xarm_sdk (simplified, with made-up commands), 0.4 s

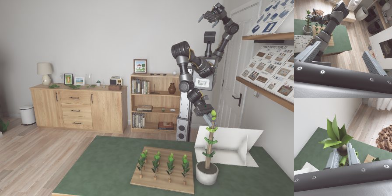R 196 -748 1180, 63 -47 -62, -60 -80 1, 21. L 29 -176 1772, -32 -74 -59, -93 13 35, 110. Base. Camera 247 -1785 1627, -39 87 -29, 91 41 1
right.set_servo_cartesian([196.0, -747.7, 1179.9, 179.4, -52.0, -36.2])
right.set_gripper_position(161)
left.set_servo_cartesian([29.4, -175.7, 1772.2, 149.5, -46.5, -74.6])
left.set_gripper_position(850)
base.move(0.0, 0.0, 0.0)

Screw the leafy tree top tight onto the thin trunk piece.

right.set_servo_cartesian([197.5, -746.6, 1180.5, 180.0, -51.9, -58.0])
right.set_gripper_position(238)
left.set_servo_cartesian([29.6, -175.6, 1772.1, 149.4, -46.5, -74.6])
base.move(-0.1, 0.0, 0.0)
